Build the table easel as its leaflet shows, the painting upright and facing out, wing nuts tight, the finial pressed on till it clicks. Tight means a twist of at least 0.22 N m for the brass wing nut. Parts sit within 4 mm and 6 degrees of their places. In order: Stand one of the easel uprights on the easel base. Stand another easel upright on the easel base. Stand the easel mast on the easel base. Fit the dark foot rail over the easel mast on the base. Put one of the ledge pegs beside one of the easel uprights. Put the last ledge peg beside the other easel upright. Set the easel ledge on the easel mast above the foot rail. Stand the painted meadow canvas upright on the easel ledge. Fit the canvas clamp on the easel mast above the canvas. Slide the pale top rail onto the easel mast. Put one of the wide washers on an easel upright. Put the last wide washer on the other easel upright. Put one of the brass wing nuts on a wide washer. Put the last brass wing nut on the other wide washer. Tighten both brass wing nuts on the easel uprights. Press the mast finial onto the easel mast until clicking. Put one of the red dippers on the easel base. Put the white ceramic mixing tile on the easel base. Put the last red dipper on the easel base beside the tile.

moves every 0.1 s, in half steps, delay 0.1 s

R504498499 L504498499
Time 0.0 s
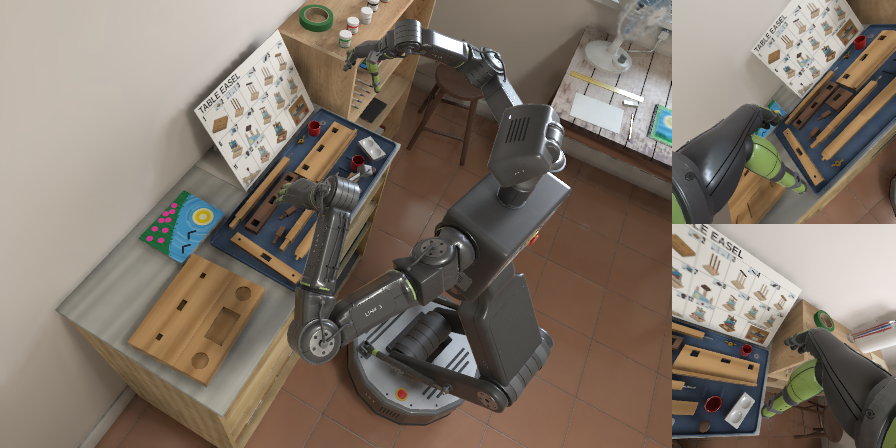C557 R537742529499600500430500571096t515488623i521606624m504606625r487607622l472604602e621728531 L502755420500600499570500429096t515512623i521394624m504394625r487393622l472396602e509744338

R504492499 L504492499e500494500
R504478499e500480500 L502478500e500482500
R502466500e500468500 L502464500e500468500
R502464502e500466500 L504462501e500462500
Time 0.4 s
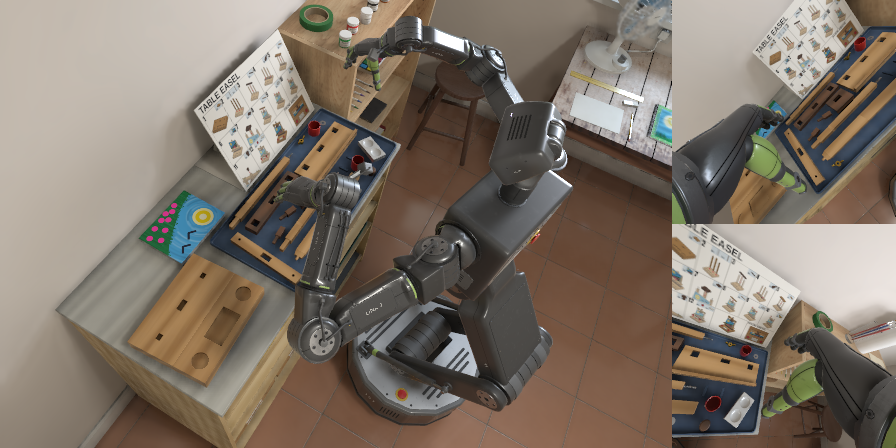C557 R537738528499600500430500571096t515488623i521606624m504606625r487607622l472604602e621723531 L502750420500600499570500429096t515512623i521394624m504394625r487393622l472396602e509740338

R504474501e500474500 L504472501e500472500
R504486499
hold
R504498499
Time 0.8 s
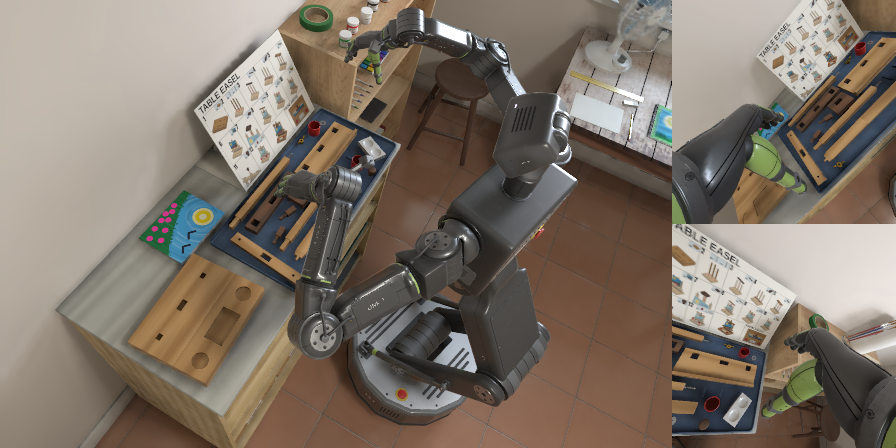C557 R537735529500600499430500571096t515488623i521606624m504606625r487607622l472604602e621720531 L502747421500600499570500429096t515512623i521394624m504394625r487393622l472396602e509737338

hold
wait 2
R502498498498500502500
R499500494495502505500
R499502490489502508500
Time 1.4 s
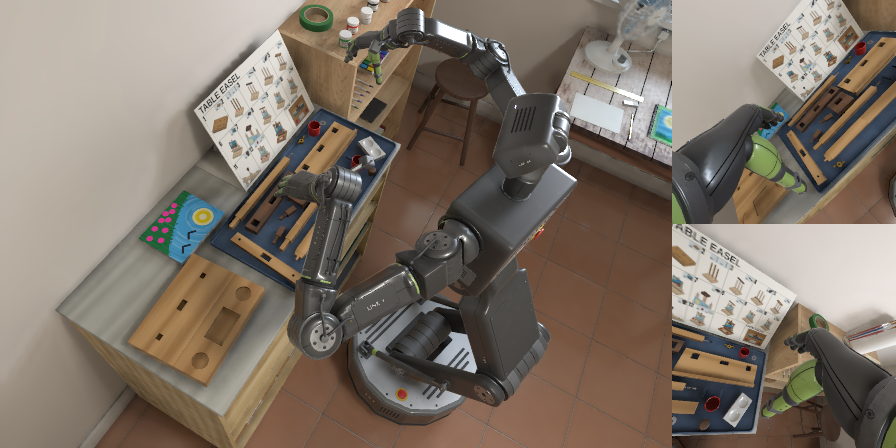C557 R537735528499600498430500571096t515488623i521606624m504606625r487607622l472604602e622721531 L502747421500600499570500429096t515512623i521394624m504394625r487393622l472396602e509737338

R496504484483502510500e504504503
R491506479478504513500e511500505
R490504473472506516500e509506505
R490504467464508517500e511516507
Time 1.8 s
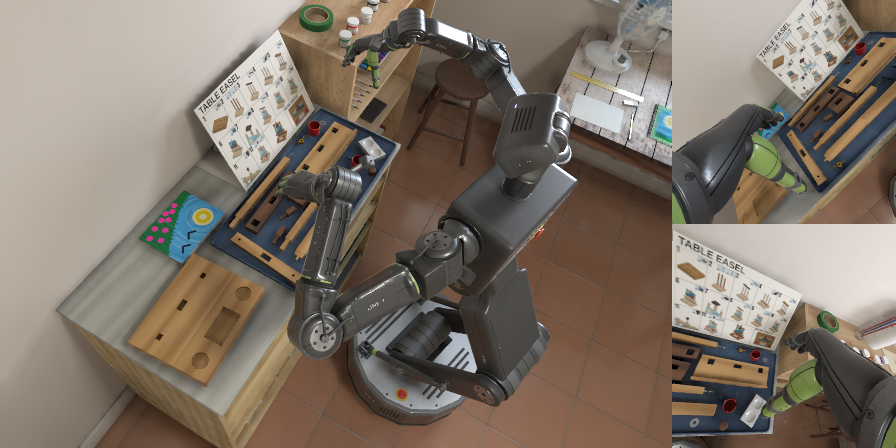C557 R535736524490598484431505573096t515488623i521606624m504606625r487607622l472604602e624722532 L502747421500600499570500429096t515512623i521394624m504394625r487393622l472396602e509736338

R487500465458510518500e513514506
R487496461450512521500e515516508
R488490457442516522500e519520510
R492480455436518521500e521516509
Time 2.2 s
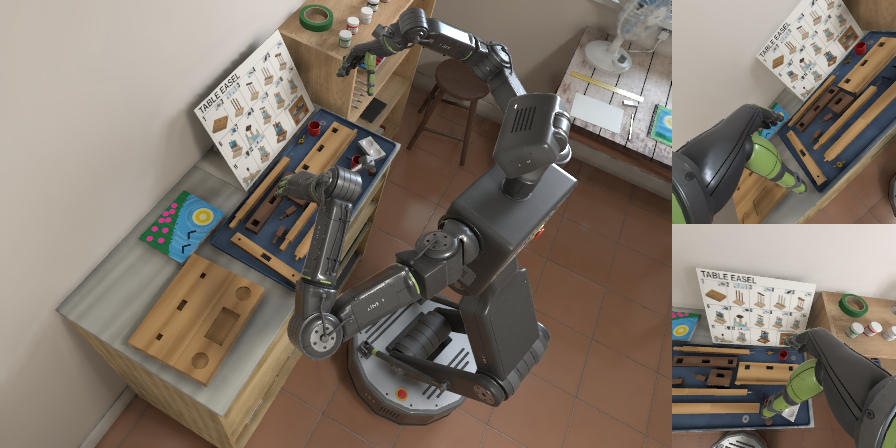C557 R531735514474585453436521574096t515488623i521606624m504606625r487607622l472604602e627725534 L502747420500600499570500429096t515512623i521394624m504394625r487393622l472396602e509736337

R494474452430520517500e523520509
R494464456421522516500e525520509
R497454464413524513500e527522509
R501444474406526508500e529524508
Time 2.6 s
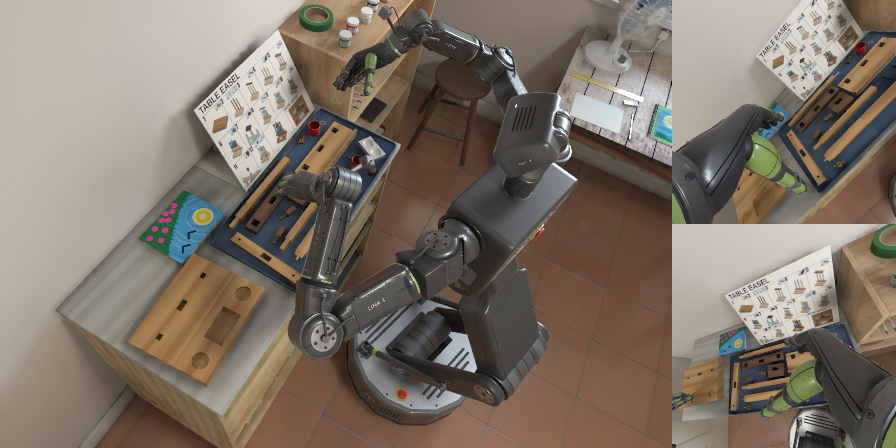C557 R528727503455543422443553562096t515488623i521606624m504606625r487607622l472604602e633730536 L502747421500600499570500429096t515512623i521394624m504394625r487393622l472396602e509737338

R506434485400528505500e529524508
R510430499391528500500e533524508
R512428515387524497500e535522505 Le498502502
R514430532382522491500e537524505 L504498499
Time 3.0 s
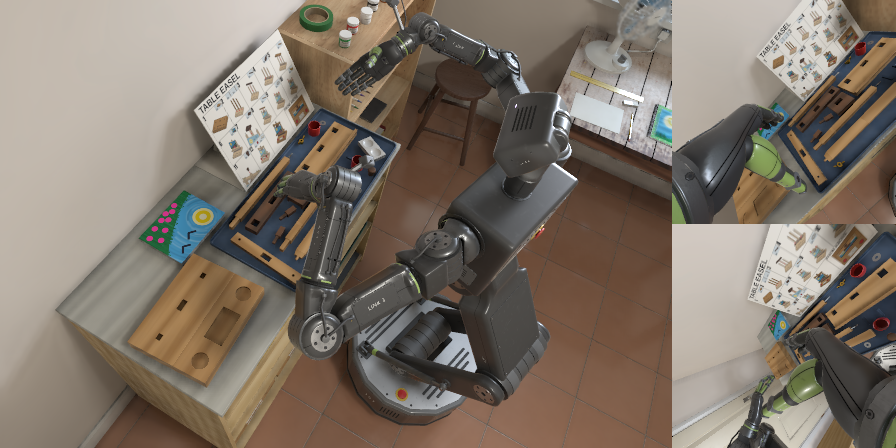C557 R528710501438478425450585515096t515488623i521606624m504606625r487607622l472604602e640734538 L502747420500600499571500429096t515512623i521394624m504394625r487393622l472396602e510736337

R519436550377520488500e533526504
R523440566373518486500e539524503
R525456581369514483500e536524501
R526470591365510484500e542520500
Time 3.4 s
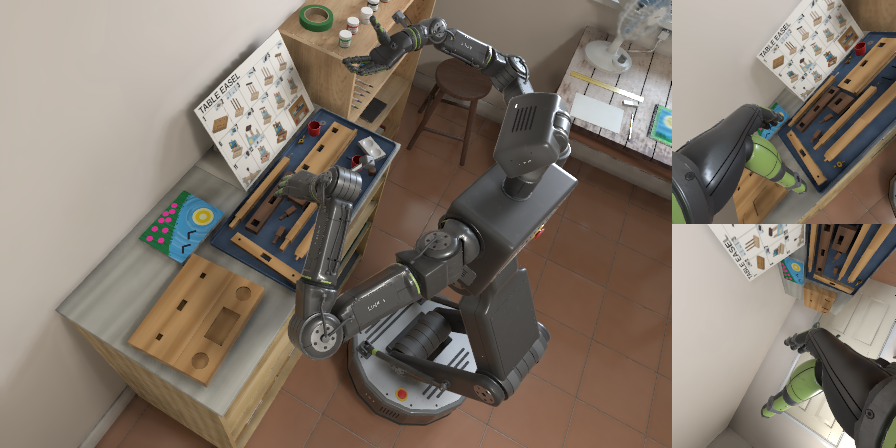C557 R531696516425437480456569443096t515488623i521606624m504606625r487607622l472604602e648739538 L502747421500600499570500429096t515512623i521394624m504394625r487393622l472396602e509736337

R529488599363508486500
R531508601363506486500
R537510596368504493500
R546490575390510504500
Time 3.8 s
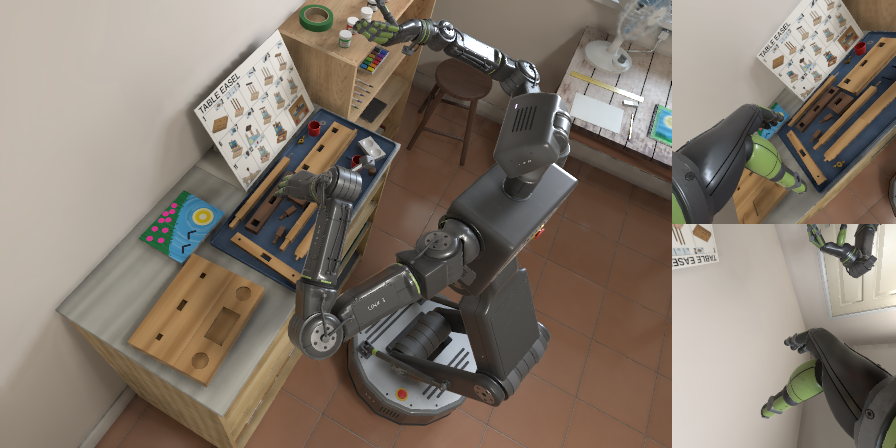C557 R537695541419462544456490411096t515488623i521606624m504606625r487607622l472604602e658743538 L502747421500600499570500429096t515512623i521394624m504394625r487393622l472396602e509736338

R554480555410516508500
R556488541420518505500e532502496
R555508535425518500500e527508494
R555532531427518494500
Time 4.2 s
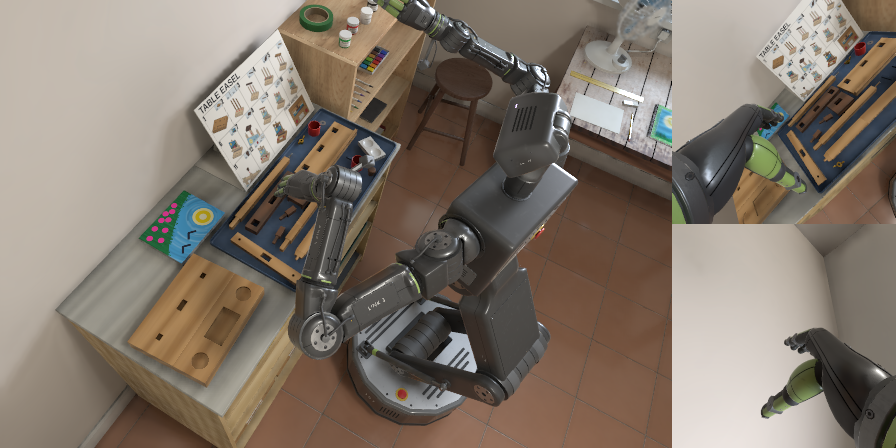C557 R548695554426499567449435443096t515488623i521606624m504606625r487607622l472604602e665744537 L502747421500600499570500429096t515512623i521394624m504394625r487393622l472396602e509736338

R554548525428518489500
R554558513432518487500e535504493
R555562501437516484500e529504492
R555568489441514480500e529500492
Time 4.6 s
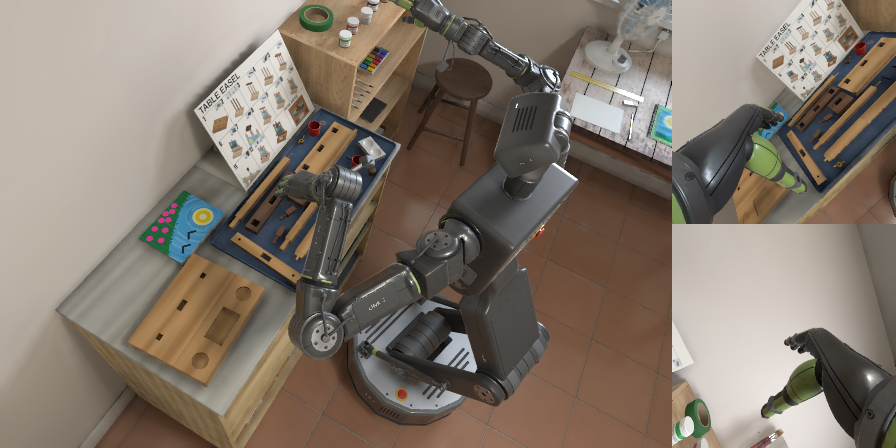C557 R560709558437542565438422491096t515488623i521606624m504606625r487607622l472604602e673744535 L502747421500600499570500429096t515512623i521394624m504394625r487393622l472396602e509737338

R556568479447514477500e529496492
R557570470450514474500e527498492
R558564466456512475500e525496491
R558562462460510475500e523498491
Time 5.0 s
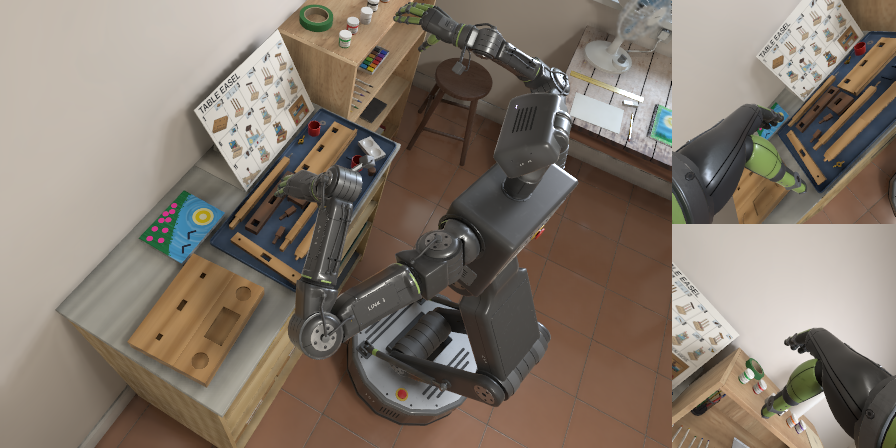C557 R573725553453575547427437527096t515488623i521606624m504606625r487607622l472604602e680743533 L502747421500600499570500429096t515512623i521394624m504394625r487393622l472396602e509736338

R555554460466510474500e519496493
R553548461470510474500e515492494
R551542461473508475500e513492494
R548538463473510481500e517498494
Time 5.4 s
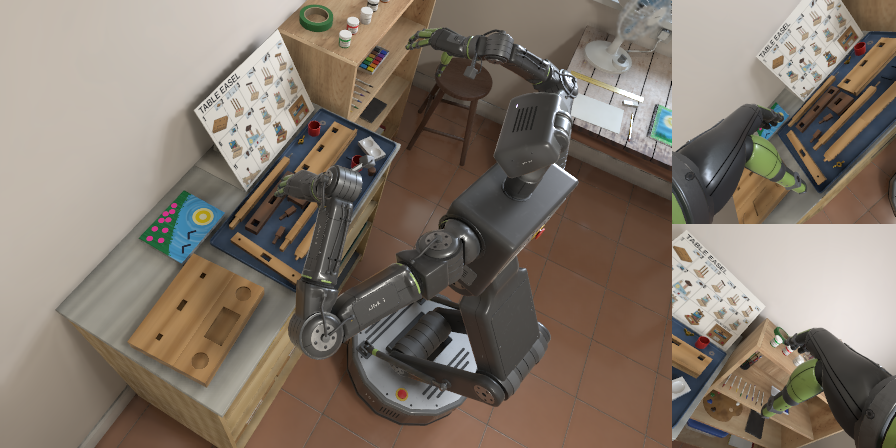C557 R586738543472592528420462545096t515488623i521606624m504606625r487607622l472604602e684742532 L502747421500600499571500429096t515512623i521394624m504394625r487393622l472396602e509736338

R544532466474512485500
R538526469476510485500
R531518476480508488500
R524514481487508492500
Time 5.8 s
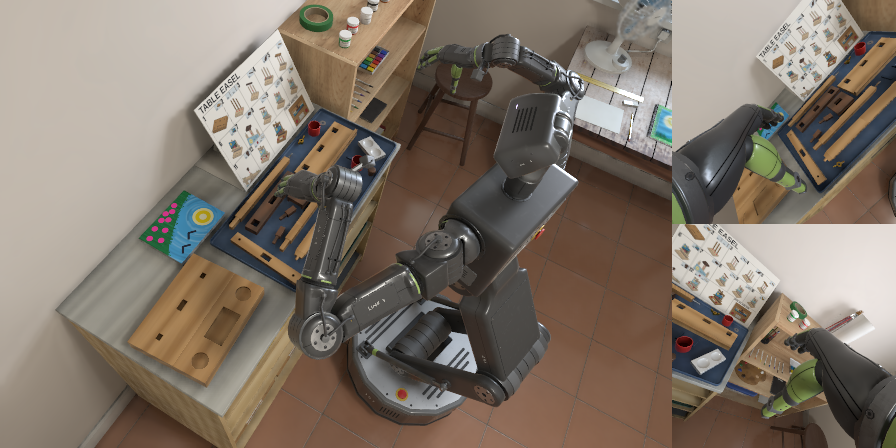C557 R595746536485598512420481557096t515488623i521606624m504606625r487607622l472604602e687741530 L502747421500600499570500429096t515512623i521394624m504394625r487393622l472396602e509737338

R514508486491506493500
R507502493
R504500497
hold
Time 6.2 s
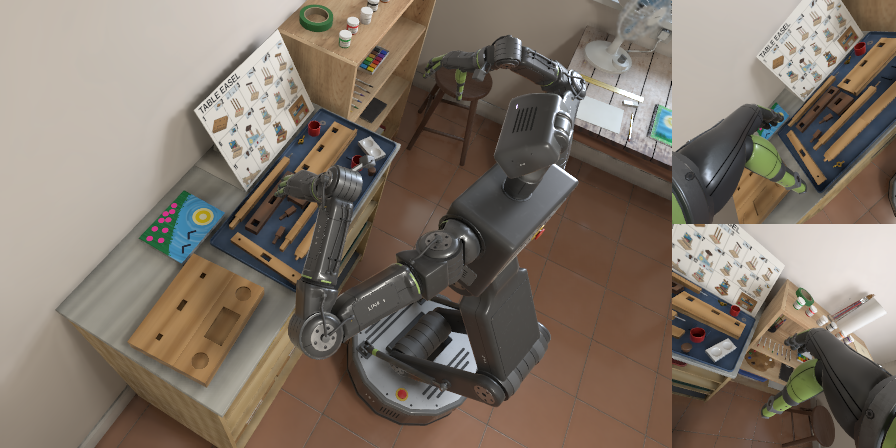C557 R598748533489599507422487561096t515488623i521606624m504606625r487607622l472604602e688741530 L502747421500600499570500429096t515512623i521394624m504394625r487393622l472396602e509737338

hold
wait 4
R502496500
hold
R502498498
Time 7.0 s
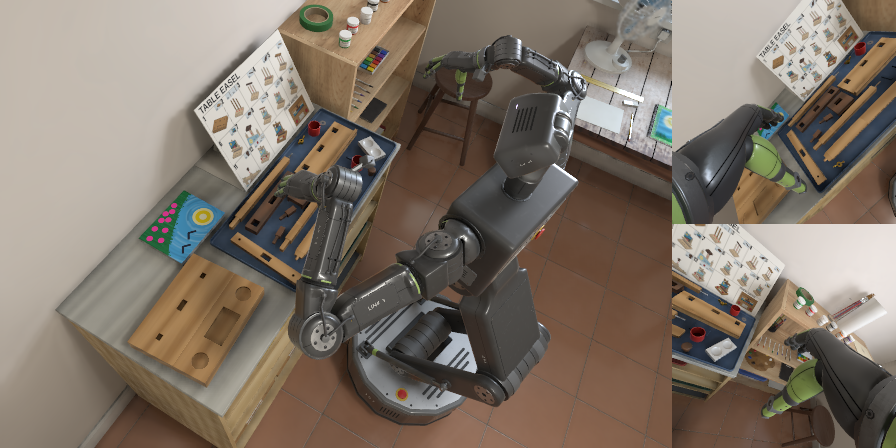C557 R598747533489599507422487561096t515488623i521606624m504606625r487607622l472604602e688740530 L502747421500600499570500429096t515512623i521394624m504394625r487393622l472396602e509737338

hold
hold
Li501500500r500505501
Lm501500500r500528499l501515506
Li502500500m502500500r501560478l505546502
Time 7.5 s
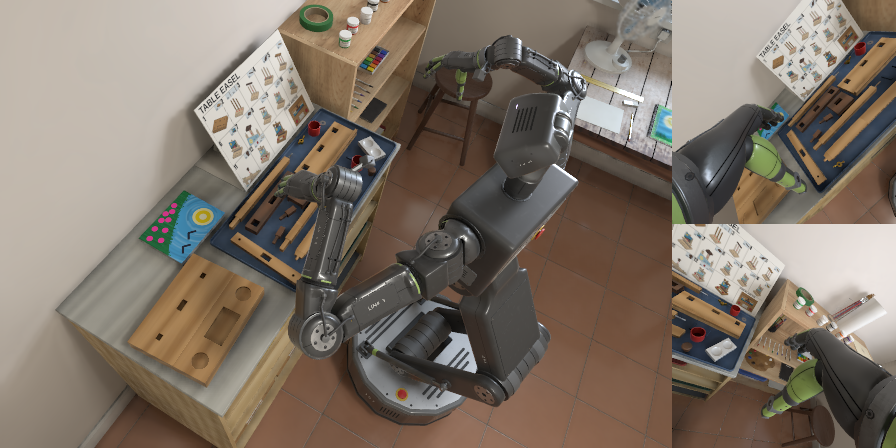C557 R598748533489599507422487561096t515488623i521606624m504606625r487607622l472604602e688740530 L502747421500600499570500429096t515512623i522395624m504394625r487404623l472400604e509737338

Lr502557452l507562477
Lr505531448l505545454
Ll504516459
Ll501501482
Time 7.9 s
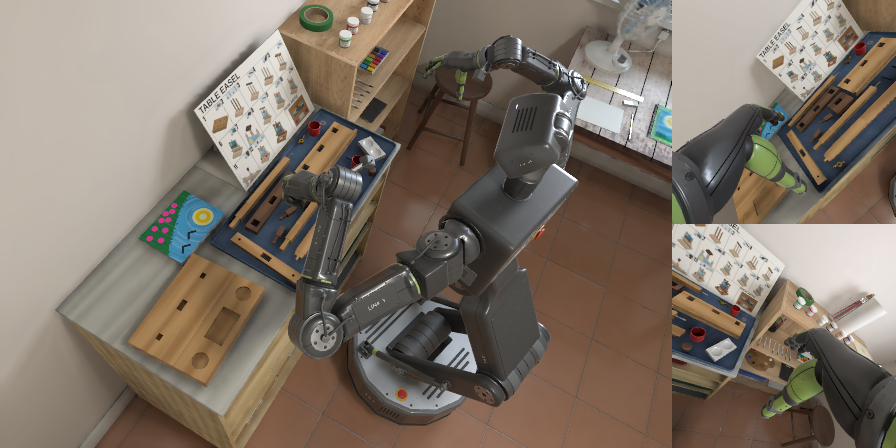C557 R598748533489599507422487561096t515488623i521606624m504606625r487607622l472604602e688740530 L502747421500600499570500429096t515512623i523394624m506394625r490460569l478462566e509737338

Ll500499494
L499506506500498498500t500491501i500512501m500509500l500500497
L493524525495496495500t500488501i500515501m500512500
L490544544493492493500t500486501i501513500m500512500
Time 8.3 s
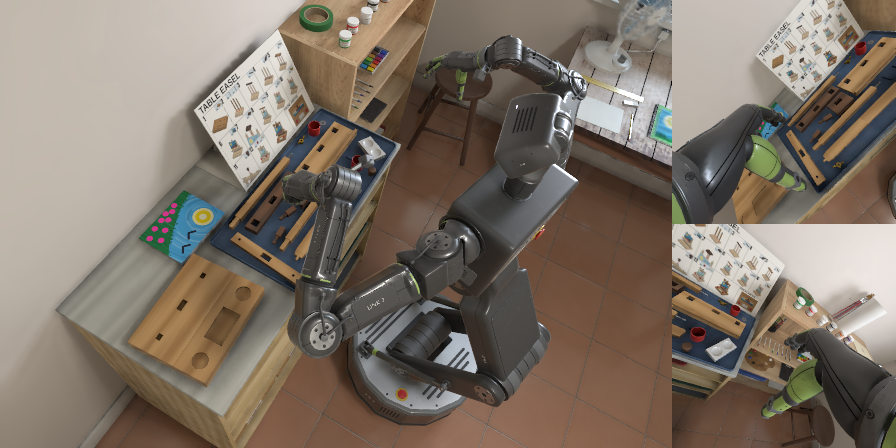C557 R598747533489599507422487561096t515488623i521606624m504606625r487607622l472604602e688740530 L501750423502600498572497430086t515504624i523406626m506402625r490460566l478461560e507739341

L489562558491490491500t500488500i501511500m500512500
L492574562491486495500t500487500i500512500m500512500
L498582559494484501500t500488500i500512500m500512500
L505588554495484505500t500489500i500512500m500512500
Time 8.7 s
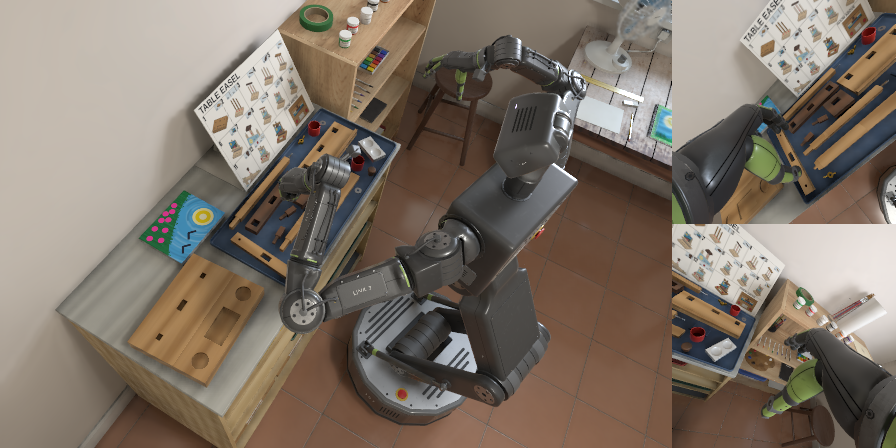C557 R598748533489599507422487561096t515488623i521606624m504606625r487607622l472604602e688740530 L499766436507599492578490438055t515488624i524421625m506417625r490460566l478461560e501748356

L508590547497484508500t500490500i500512500m500512500
L510592543498486512500t500491500i500505500m500512500
L511594537498488514500t500492500i500505500m501505500
L508588531500490514500t500497500i500502500m501504500
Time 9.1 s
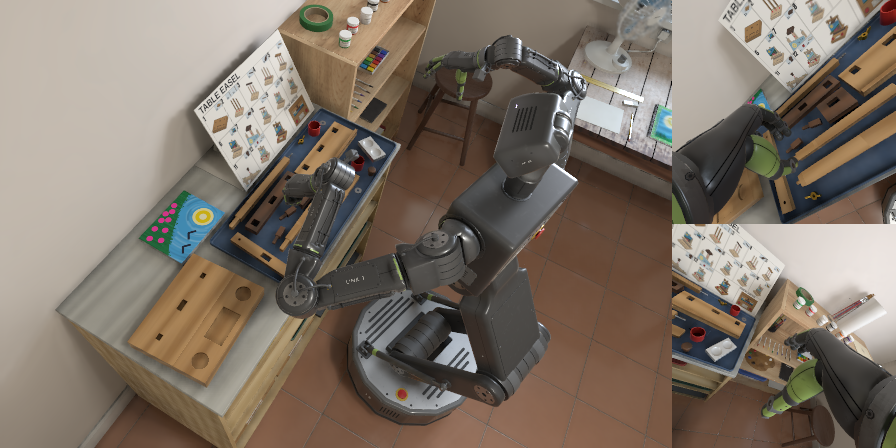C557 R598748533489599507422487561096t515488623i521606624m504606625r487607622l472604602e688740530 L500787446500599489585494447031t515477625i524431626m506431625r490460566l478461560e501759367

L503576524500494512500t500497500m500502500
L500558514499496508500t500495499i500503499m500504499r500500499
L499540508499496506500t500498500i500501500m500501500r499500500
L501524504
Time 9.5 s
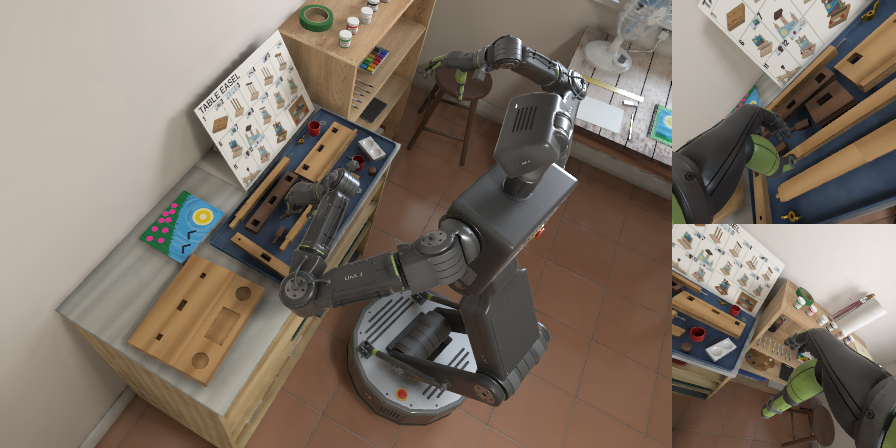C557 R598748533489599507422487561096t515488623i521606624m504606625r487607622l472604602e688740530 L500801450494599487587500451024t515473624i524434625m506434625r490460566l478461560e503766371

Li500499500
hold
L500498498r501500500
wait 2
L502498498
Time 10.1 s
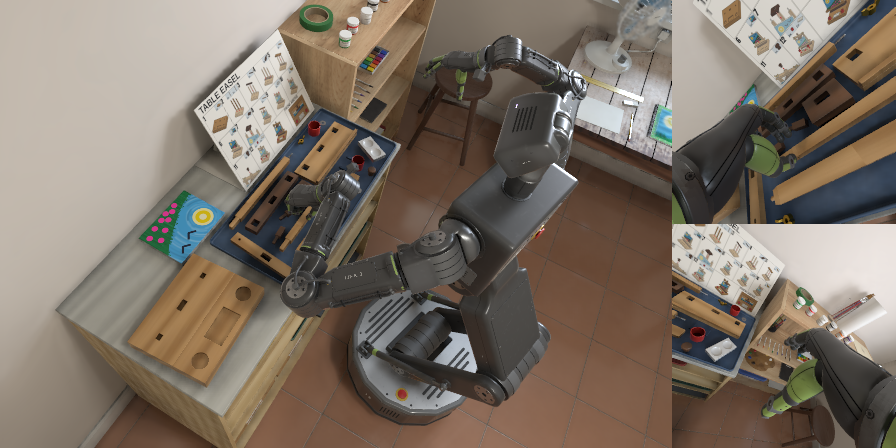C557 R598748533489599507422487561096t515488623i521606624m504606625r487607622l472604602e688740530 L500802450493599488587500451026t515474625i524433625m507433625r491460566l478461560e504767371

hold
hold
L502496498
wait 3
L502512500e500498500
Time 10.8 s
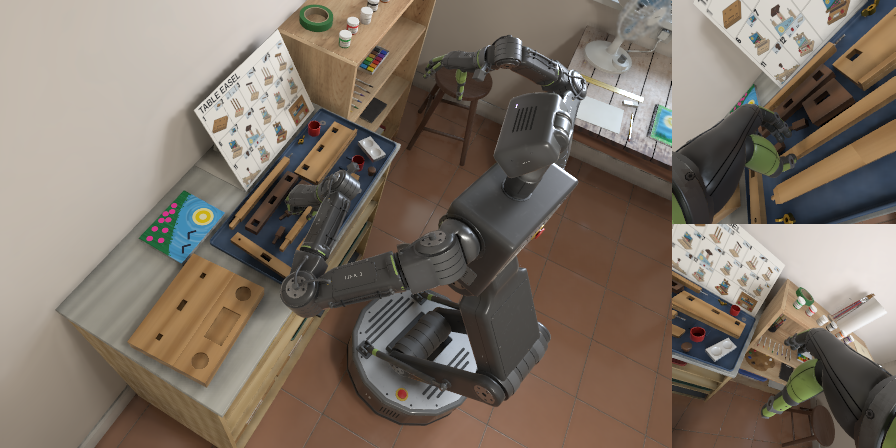C557 R598748533489599507422487561096t515488623i521606624m504606625r487607622l472604602e688740530 L500802450493599488587500451026t515474625i524433625m507433625r491460566l478461560e504767371

L503528504
L503538508
L505544507
L503538504
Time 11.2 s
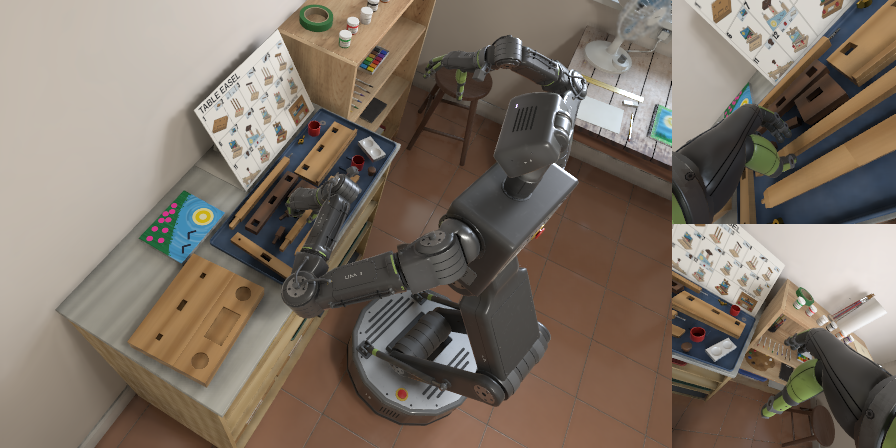C557 R598748533489599507422487561096t515488623i521606624m504606625r487607622l472604602e688740530 L501810452493599487587500451026t515474625i524433625m507433625r491460566l478461560e505769372

L502526500
L500510498
L500502498
hold
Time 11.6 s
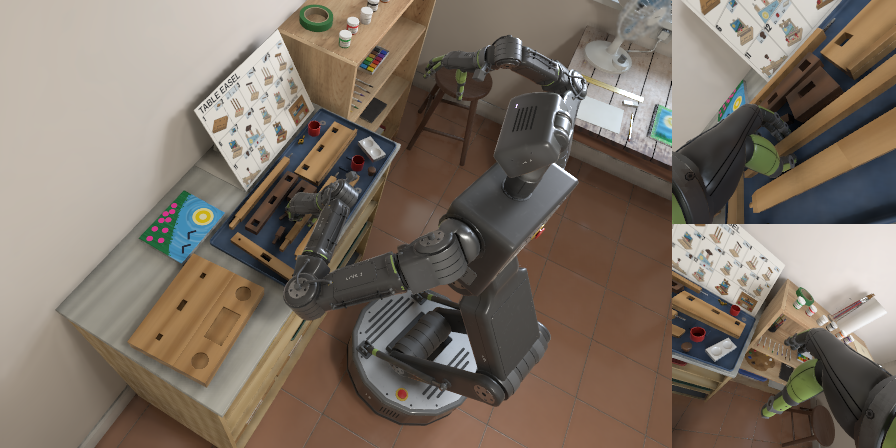C557 R598748533489599507422487561096t515488623i521606624m504606625r487607622l472604602e688740530 L501814452493599487587500451026t515474625i524433625m507433625r491460566l478461560e506771372

hold
Lt501491500i497506500m497507500
Lt502482498i498511497m498512495
Lt502482497i498512497m499512495
Lt503478494i499512496m500512495
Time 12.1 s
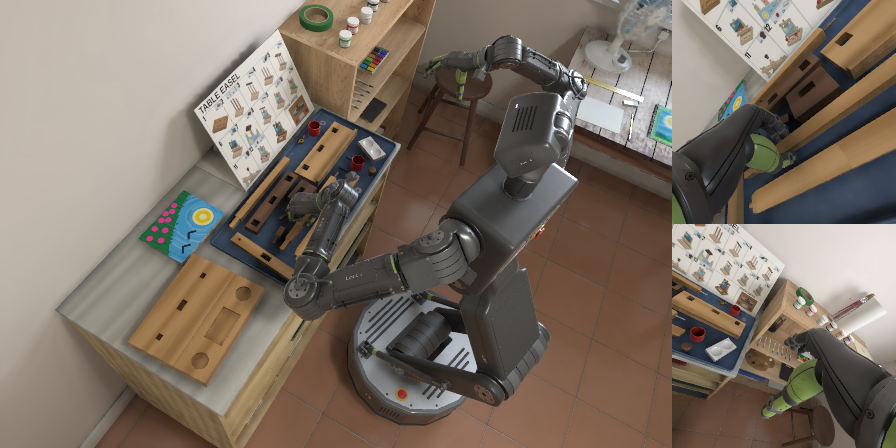C557 R598748533489599507422487561096t515488623i521606624m504606625r487607622l472604602e688740530 L501814452493599487587500451015t516469626i522438624m504439624r491460566l478461560e506771372

Lt503474491i499512495m500512494
Lt502473491
Lt501473491
hold
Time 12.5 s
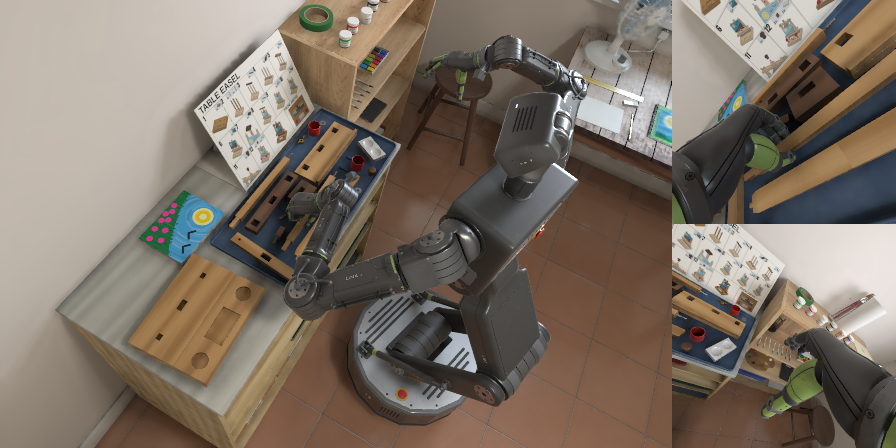C557 R598748533489599507422487561096t515488623i521606624m504606625r487607622l472604602e688740530 L501814452493599488587500451014t516468626i522439624m503440624r491460566l478461560e506771372

Li499512496
hold
hold
L502486498
L502472498
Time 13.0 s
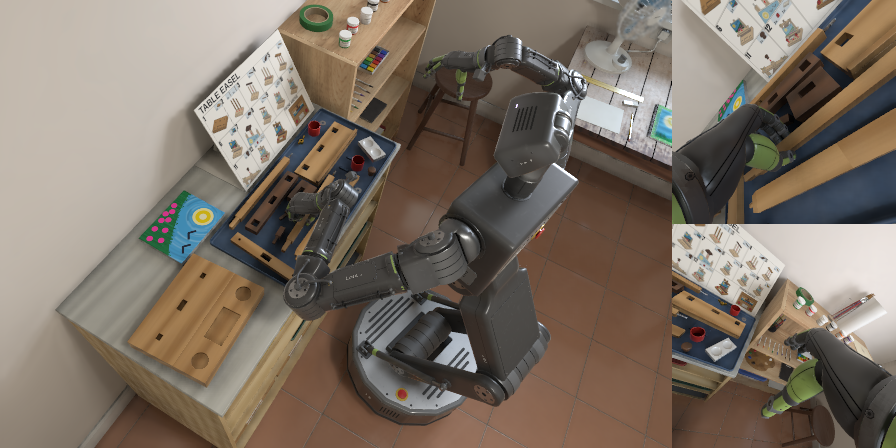C557 R598748533489599507422487561096t515488623i521606624m504606625r487607622l472604602e688740530 L501814452493599487587500451014t516468626i522438624m503439624r491460566l478461560e505771372

L500460498
L500454498
L500458498
L500470498
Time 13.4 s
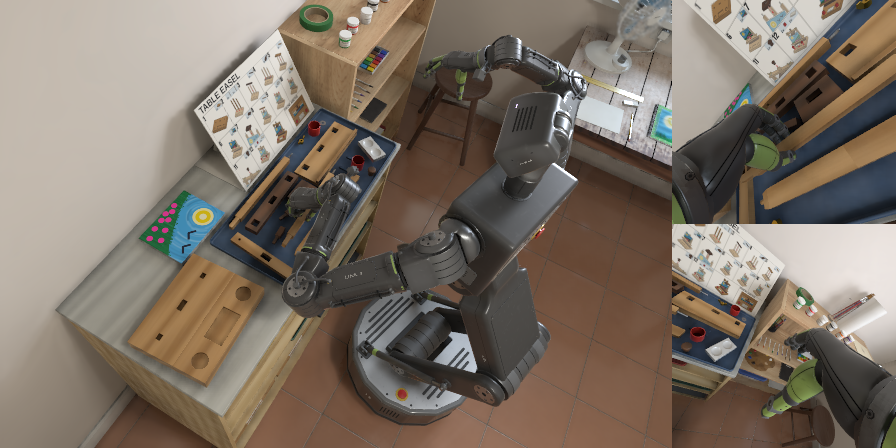C557 R598748533489599507422487561096t515488623i521606624m504606625r487607622l472604602e688740530 L501805452493599488587500451014t516468626i522438624m503440623r491460566l478461560e504768373

L500484498498500500500
L502494500
hold
hold
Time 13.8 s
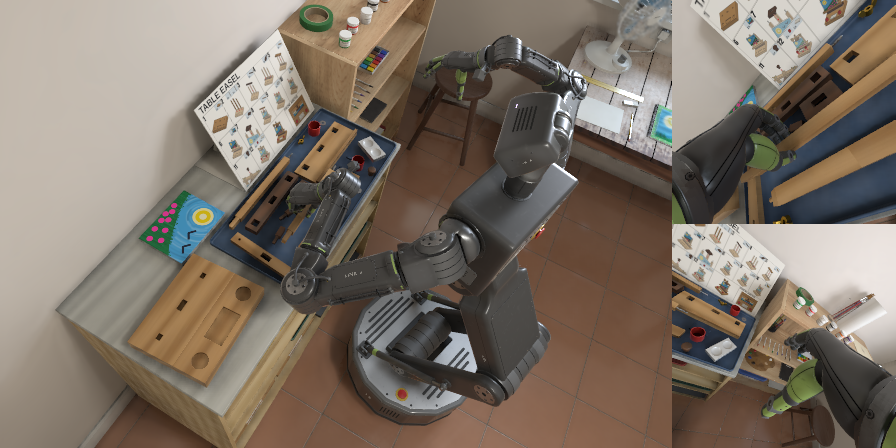C557 R598748533489599507422487561096t515488623i521606624m504606625r487607622l472604602e688740530 L501803452493599487587500451014t516468626i522438624m503440623r491460566l478461560e504768374

L494488501507502495500
L488476504515504488500
L485468506522504483500e495476462
L483464506524506481500
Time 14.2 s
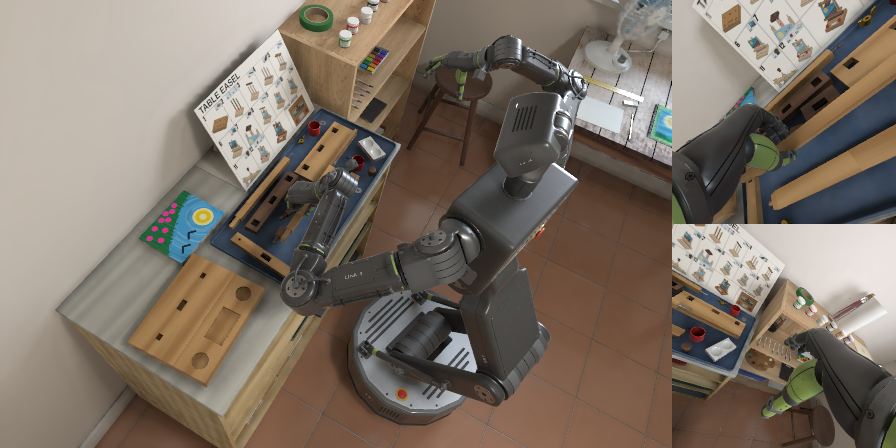C557 R598748533489599507422487561096t515488623i521606624m504606625r487607622l472604602e688740530 L499800453499600494586498449014t516468626i522438624m503440623r491460566l478461560e503765369

L479460509526506480500
L479460509528506480500
L479460509527506478500
L479460511527506478500
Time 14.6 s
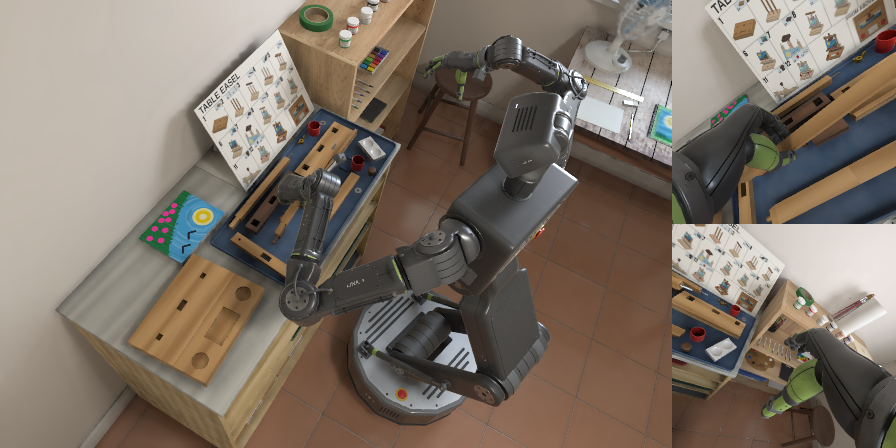C557 R598748533489599507422487561096t515488623i521606624m504606625r487607622l472604602e688740530 L495792456514598514583496445014t516468626i522438624m503440623r491460566l478461560e504760360

L479462511527506478500
L479462511527506478500
L479462511528504480500
L481462511528504480500
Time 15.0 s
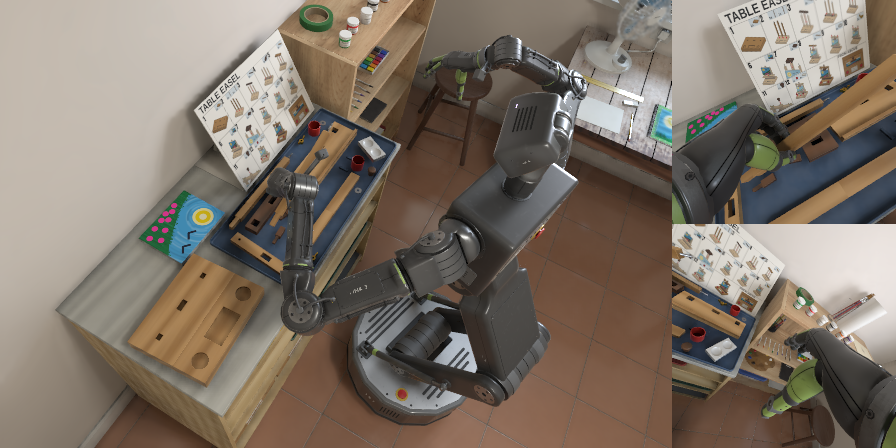C557 R598748533489599507422487561096t515488623i521606624m504606625r487607622l472604602e688740530 L491783460530590533580495440014t516468626i522438624m503440623r491460566l478461560e505758355

L485468508522504483500
L487474506519504487500
L490482503515502490500
L494488503509502493500
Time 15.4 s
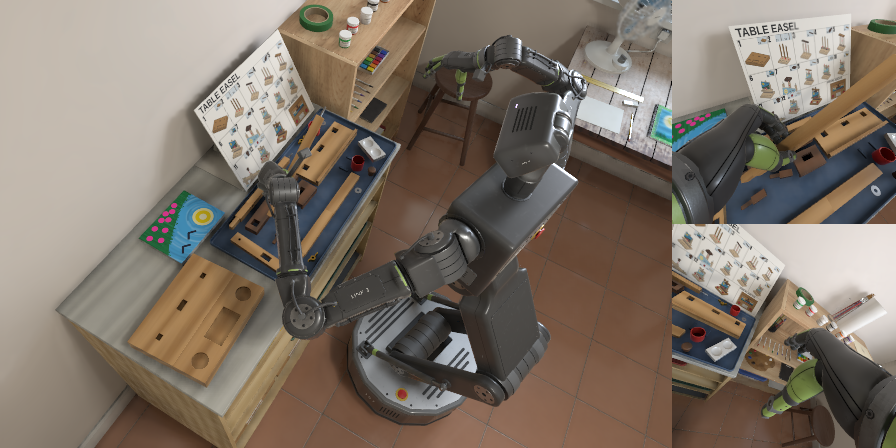C557 R598748533489599507422487561096t515488623i521606624m504606625r487607622l472604602e688740530 L488777462541579545578496437014t516468626i522438624m503440623r491460566l478461560e505758353

hold
hold
hold
B500503503
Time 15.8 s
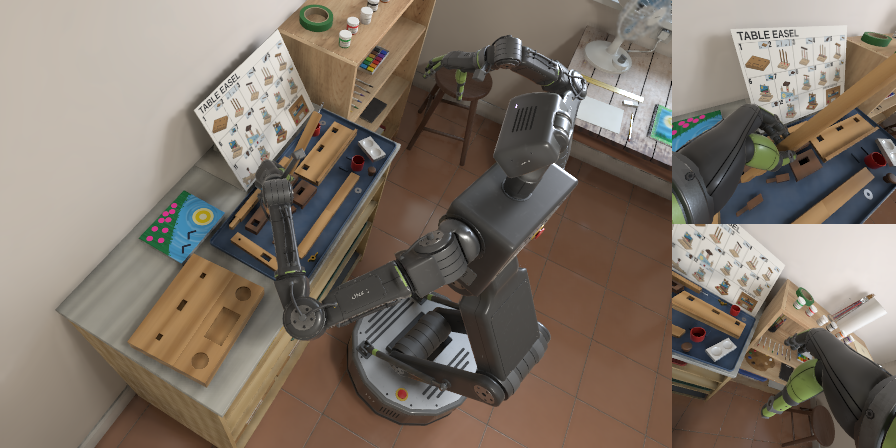C557 R598748533489599507422487561096t515488623i521606624m504606625r487607622l472604602e688740530 L487776463543577547577496436014t516468626i522438624m503440623r491460566l478461560e505759353

B500513511
B501526522
B501538533
B500547541
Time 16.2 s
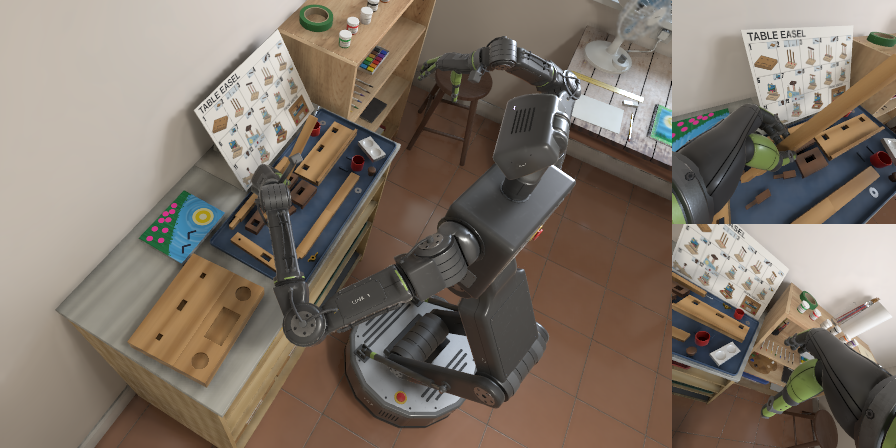C557 R589748528488599506419487557096t515488623i521606624m504606625r487607622l472604602e672740527 L481775452540578549580496440014t516468626i522438624m503440623r491460566l478461560e502759339

B500553546
B500553546
B500551544
B500544538
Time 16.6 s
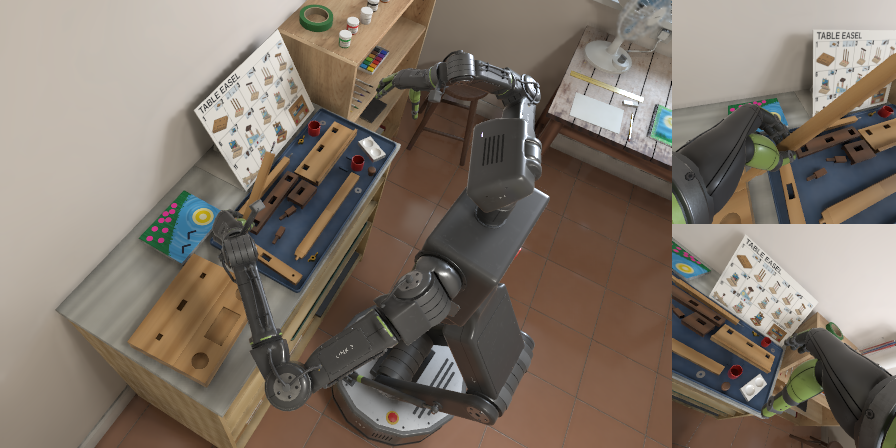C557 R555747503488599505412487545096t515488623i521606624m504606625r487607622l472604602e641740516 L459776413534577554588496452014t516468626i522438624m503440623r491460566l478461560e498758306

L507494505 B500535532
B500523521
B500510509
hold
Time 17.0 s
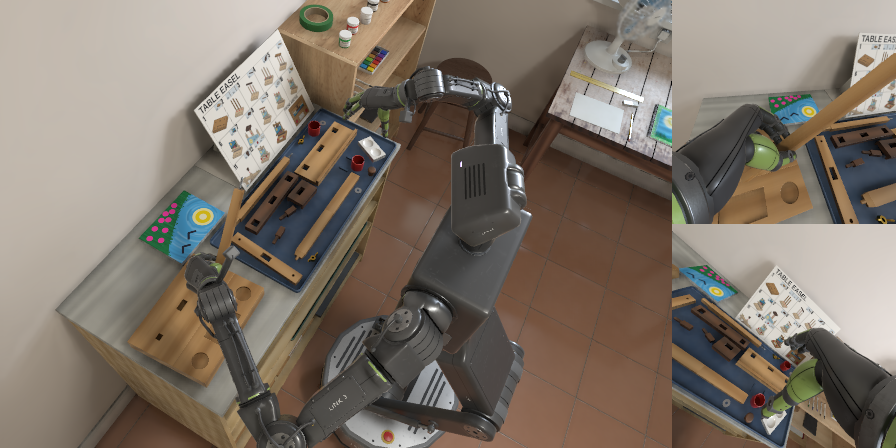C557 R538747487488599504408487537096t515488623i521606624m504606625r487607622l472604602e627740509 L450776390529577557591496459014t516468626i522438624m503440623r491460566l478461560e497759290

hold
hold
hold
hold
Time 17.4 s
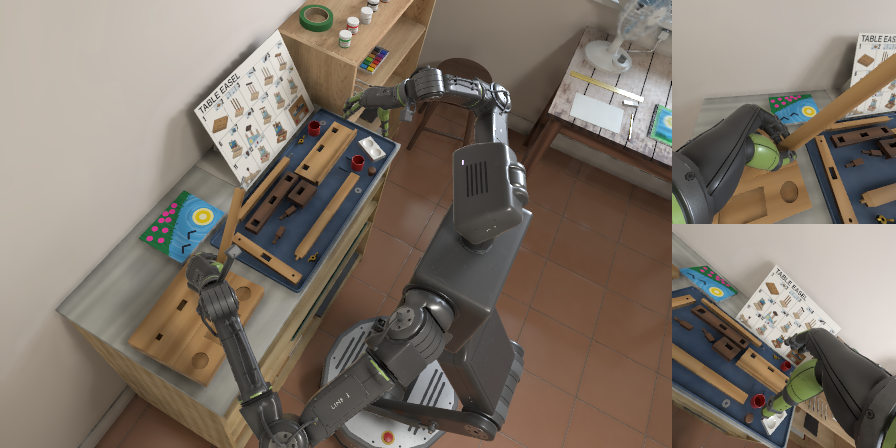C557 R540748490488599504408487538096t515488623i521606624m504606625r487607622l472604602e626740510 L452775392529577557591496459014t516468626i522438624m503440623r491460566l478461560e498759291

hold
hold
hold
R479502493503500504500 L496496501508502497500
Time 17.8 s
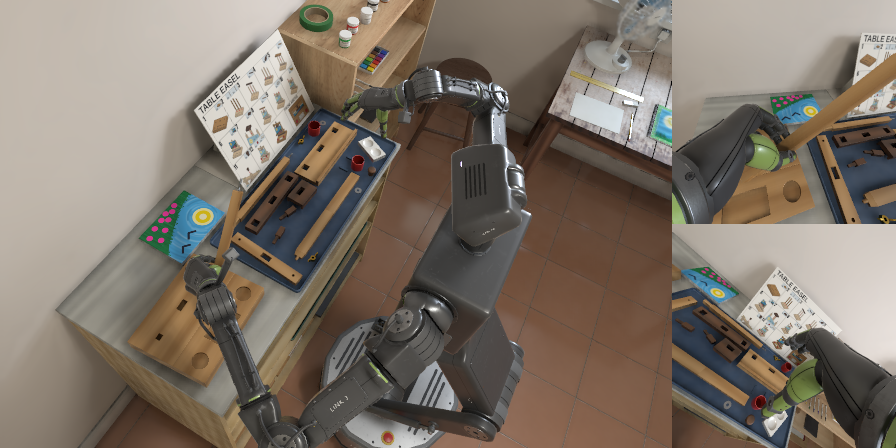C557 R539747488488599504408487538096t515488623i521606624m504606625r487607622l472604602e626740510 L451776391529577557591496459014t516468626i522438624m503440623r491460566l478461560e498759290

R449508480503502506500 L488494502517504494500
R428514471505502507500 L482494502523506491500
R419516466508500511500 L480494505527506488500
R414518461510498515500 L478492505530504486500
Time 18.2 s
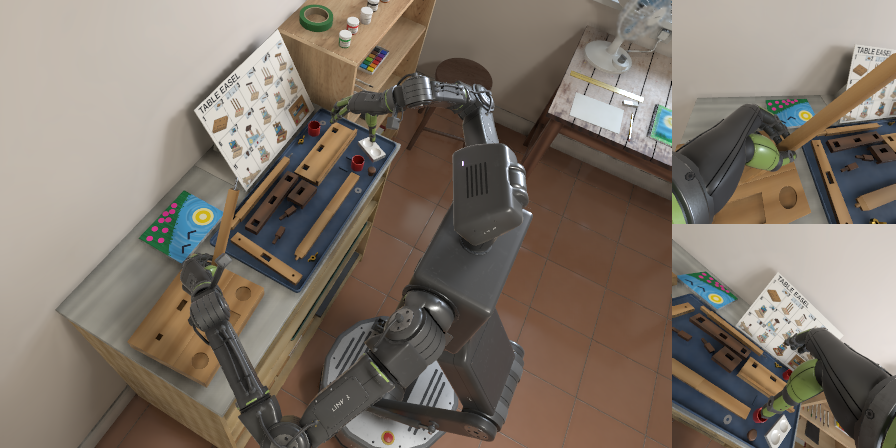C557 R527750484483598507409482538096t515488623i521606624m504606625r487607622l472604602e609746511 L448774392535567565589497455014t516468626i522438624m503440623r491460566l478461560e498762291

R416522457514496514500 L478490505531504488500
R418526456516494516500 L481490507531506488500
R420530456516492518500 L479490509533506488500
R419534452518490518500 L479492509533504488500
